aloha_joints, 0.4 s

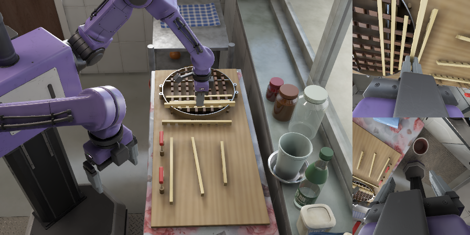R joints 132 5 62 60 98 116 -172, 539 -18 391, 0 0 -100, 0 -100 0, 94. L joints 150 21 -40 113 19 -36 1, 345 523 104, 0 -1 -100, 71 -71 1, 9. Torso joints 768. Base. Camera 971 -264 1074, -48 50 -73, 73 68 -1
[2.620, 0.370, -0.706, 1.979, 0.340, -0.635, 0.017, 0.09, 2.306, 0.084, 1.083, 1.046, 1.717, 2.021, -3.006, 1.00, 0.768, 0.000, 0.000, 0.000]

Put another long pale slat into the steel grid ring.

[2.689, 0.578, -0.918, 1.888, 0.256, -0.619, -0.185, 0.00, 2.306, 0.083, 1.083, 1.045, 1.716, 2.021, -3.006, 1.00, 0.768, 0.000, 0.000, 0.000]
